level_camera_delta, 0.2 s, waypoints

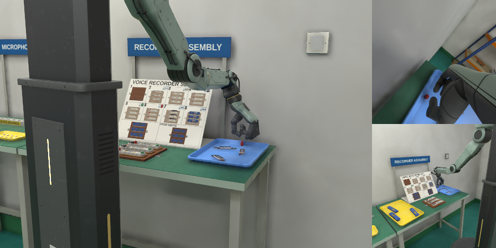R 246 361 1528, -20 98 9, 90 21 -38, 5, tips 22 39 128, 24 74 131, 8 52 90, -13 48 79. Base. Camera 399, 0 19 98, 100 -1 0

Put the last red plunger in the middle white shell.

R496507499500504502499t500500500i500500499m500500500r499500500 B500500500
